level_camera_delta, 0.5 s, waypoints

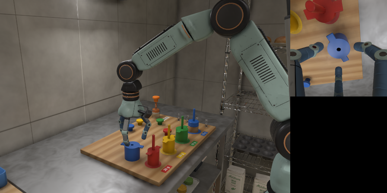R -48 370 782, 1 100 0, -98 1 -21, 71, tips 0 -44 146, 38 22 146, -38 22 146. Base. Camera 477, 0 26 97, 100 0 0

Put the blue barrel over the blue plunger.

R500534499500500501501t500500500i500500500m499501500 B500500500
